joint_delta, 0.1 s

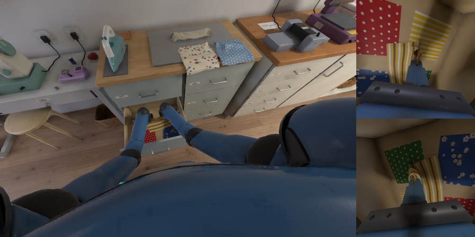R joints -22 27 50 -6 -61 -69, 606 -28 460, 29 2 -96, -96 -4 -29, 3. L joints -13 20 60 -4 -64 -74, 601 115 460, 29 1 -96, 96 4 29, 3. Torso joints 427. Base. Camera 94 -15 1334, 46 -11 -88, -23 -97 0

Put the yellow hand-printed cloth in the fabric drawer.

R497472516489536500497 L488475509480533531497 B500500500
